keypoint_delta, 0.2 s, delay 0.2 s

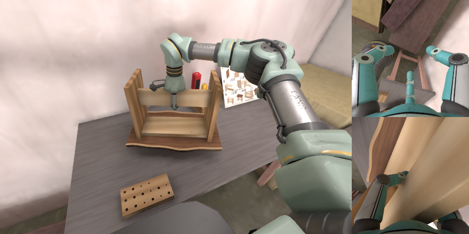R -3 380 510, 1 100 -1, 4 1 100, 0, tips 0 -9 145, 5 1 145, -4 1 146. L -818 330 -55, -1 100 -3, -97 0 24, 75, tips 0 45 146, 39 -23 146, -39 -23 146. Base. Head -22 41. Camera 1449, 0 66 75, 100 0 0

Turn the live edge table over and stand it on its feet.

R501485498497499450502501551t500531475i463481459m540479454 L501499497505500500496500502t500500500i500500500m500500500 B498496500
